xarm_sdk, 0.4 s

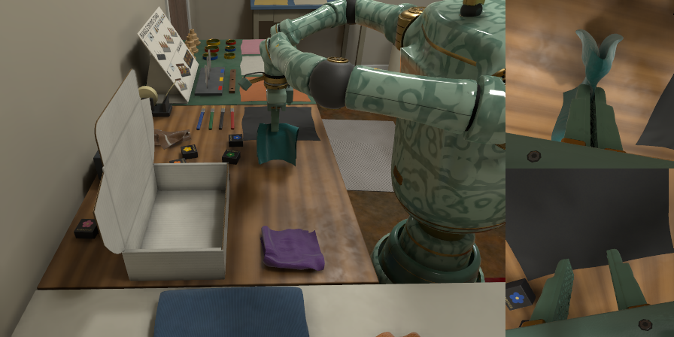R 418 -372 111, 0 -1 -100, -100 2 0, 35. L 455 -171 129, 0 0 -100, -1 -100 0, 2. Base. Camera 527 785 648, -1 -82 -57, -100 1 0
right.set_servo_cartesian([417.9, -372.1, 111.4, -180.0, -0.3, -90.9])
right.set_gripper_position(269)
left.set_servo_cartesian([454.8, -170.9, 128.5, -179.8, 0.0, -0.8])
left.set_gripper_position(19)
base.move(0.0, 0.0, 0.0)

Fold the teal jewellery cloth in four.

right.set_servo_cartesian([417.9, -372.0, 111.6, -180.0, -0.3, -90.9])
left.set_servo_cartesian([454.2, -175.2, 128.0, -179.8, 0.0, -0.8])
left.set_gripper_position(0)
base.move(-0.1, 0.0, 0.0)
